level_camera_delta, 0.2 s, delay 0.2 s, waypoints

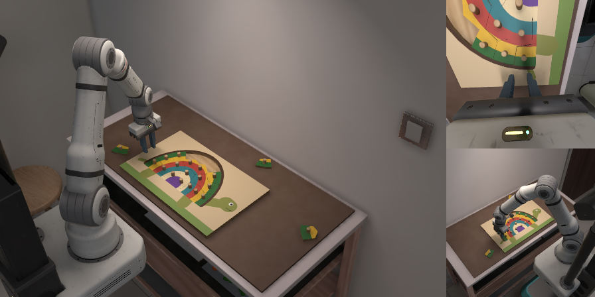R -304 1192 1452, 2 100 0, -70 1 -72, 26. Base. Camera 2068, -2 64 77, 100 3 0

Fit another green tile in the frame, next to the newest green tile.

R403501548500448501500 B500500500
